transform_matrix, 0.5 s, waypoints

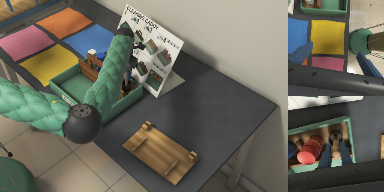R 708 -494 938, 0 0 -100, -5 -100 0, 20. L 584 37 1144, -9 -39 -92, -98 22 0, 110. Base. Camera -30 -1273 1929, 51 46 -72, 67 -74 0
right matrix: 0.999 -0.045 -0.004 0.708 -0.045 -0.999 0.000 -0.494 -0.004 0.000 -1.000 0.938; gripper: 0.020
left matrix: -0.201 -0.976 -0.089 0.584 -0.894 0.220 -0.391 0.037 0.401 0.001 -0.916 1.144; gripper: 0.110
base: 0.000 0.000 0.000

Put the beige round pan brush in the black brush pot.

right matrix: 0.999 -0.046 -0.003 0.708 -0.046 -0.999 0.000 -0.494 -0.003 0.000 -1.000 0.927; gripper: 0.000
left matrix: -0.201 -0.976 -0.090 0.584 -0.893 0.220 -0.392 0.037 0.402 0.002 -0.916 1.144
